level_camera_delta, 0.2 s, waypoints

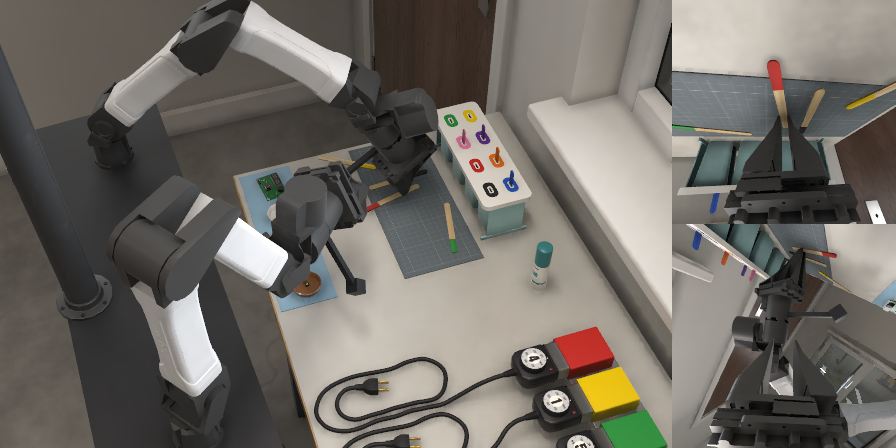R -20 1014 963, 33 14 93, -88 41 25, 27. L 57 1157 1104, 42 88 23, -48 0 88, 9. Camera 1171, -4 75 66, 100 5 0

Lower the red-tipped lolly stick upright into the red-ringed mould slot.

R500500500500501501499 L485483493472493511497
